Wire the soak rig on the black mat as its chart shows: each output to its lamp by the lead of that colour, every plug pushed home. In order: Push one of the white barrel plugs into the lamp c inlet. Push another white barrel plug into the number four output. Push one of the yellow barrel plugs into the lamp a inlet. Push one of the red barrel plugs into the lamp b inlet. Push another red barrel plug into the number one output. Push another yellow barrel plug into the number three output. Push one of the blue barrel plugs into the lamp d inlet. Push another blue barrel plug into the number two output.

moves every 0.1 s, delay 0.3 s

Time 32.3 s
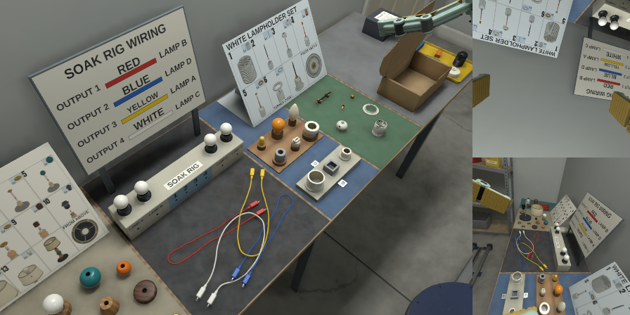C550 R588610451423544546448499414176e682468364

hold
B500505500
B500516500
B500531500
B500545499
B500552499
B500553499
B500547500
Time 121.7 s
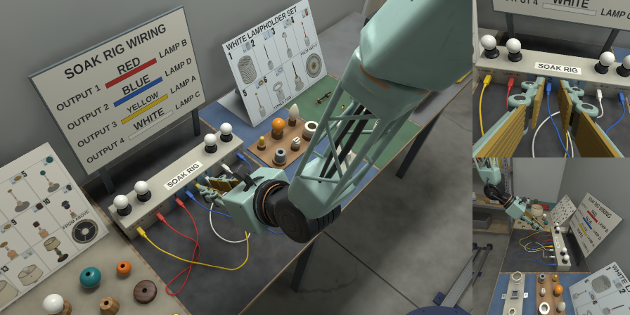C550 R483689382446562557572500569024e558522329

hold
hold
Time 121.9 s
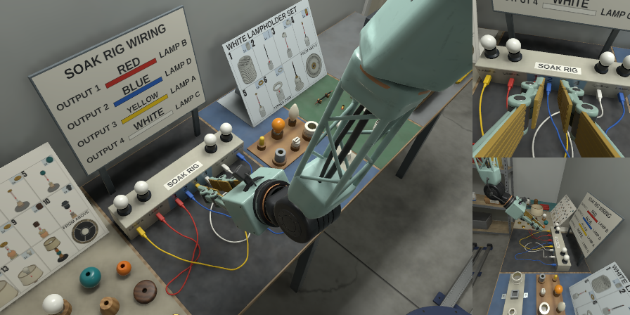C550 R483689382446562557572500569024e558522329

done
